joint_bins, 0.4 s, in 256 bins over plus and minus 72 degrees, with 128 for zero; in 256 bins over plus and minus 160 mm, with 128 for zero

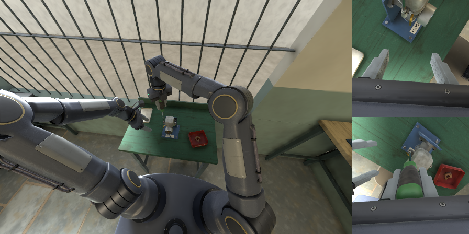R joints -39 57 15 53 -26 86 14, 469 157 1071, 0 1 -100, 65 -76 0, 29. L joints 46 14 32 120 4 36 -82, 404 234 965, 24 -44 -87, -87 -49 0, 70. Torso joints 528. Base. Head 9 52. Camera 46 13 1535, 61 9 -79, 15 -99 0

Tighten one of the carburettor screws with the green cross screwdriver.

121 127 111 129 141 125 211 44 128 128 128 128 128 128 128 163 128 128 128 128 128 128
